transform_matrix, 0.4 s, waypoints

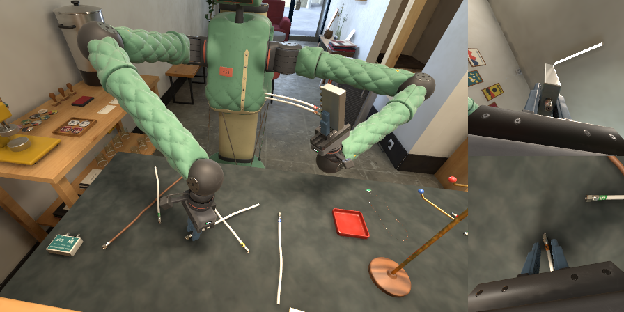R 908 -12 822, 15 -18 -97, -77 -64 0, 22. L 683 323 1120, 18 -32 93, -59 72 36, 22. Camera 1231 133 1407, -75 -8 -65, -14 99 3
right matrix: 0.619 -0.771 0.148 0.908 -0.749 -0.636 -0.185 -0.012 0.237 0.004 -0.972 0.822; gripper: 0.022
left matrix: 0.789 -0.587 0.184 0.683 0.612 0.723 -0.319 0.323 0.054 0.364 0.930 1.120; gripper: 0.022

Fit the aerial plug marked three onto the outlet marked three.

right matrix: 0.624 -0.766 0.156 0.909 -0.743 -0.643 -0.186 -0.013 0.243 0.000 -0.970 0.813
left matrix: 0.789 -0.587 0.183 0.683 0.612 0.724 -0.317 0.323 0.054 0.363 0.930 1.121; gripper: 0.000
